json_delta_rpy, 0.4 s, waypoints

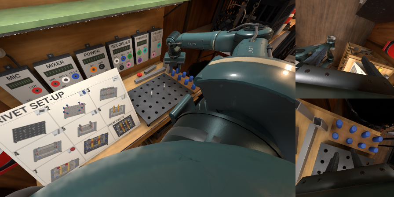R 360 -643 120, -6 -29 -96, -92 -37 17, 37. L 272 309 213, 1 -1 -100, 100 -7 1, 110. Base. Head -49 48. Camera 81 -59 547, 44 -50 -74, -75 -66 0

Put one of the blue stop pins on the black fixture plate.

{"right": {"position": {"x": 37.5, "y": -40.9, "z": -33.6}, "rotation": {"roll": -2.1, "pitch": -9.8, "yaw": -28.1}}, "left": {"position": {"x": 0.3, "y": 0.0, "z": -0.2}}, "base": {"forward": -0.2, "left": 0.0, "turn_left": 0.0}}
